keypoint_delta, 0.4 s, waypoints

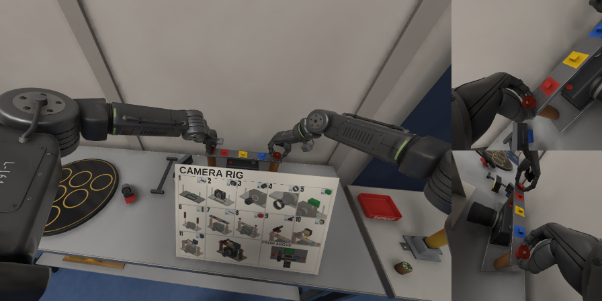R 192 480 471, 1 100 -1, -81 2 59, 20, tips 11 24 104, 20 58 105, 5 56 105, -8 34 53, -18 33 48. L -56 479 499, -1 100 -1, -26 -1 -97, 21, tips 13 -25 104, 20 -57 105, 5 -59 104, -8 -34 52, -18 -33 48. Base. Camera 1429, 0 70 72, 100 0 0

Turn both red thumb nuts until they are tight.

R499500497468501501525500505t503516496i499492498m500491497r499500497l500500497 L498500500490500528513499475t501485495i499510498m500508498r500500497l500500497 B500500500
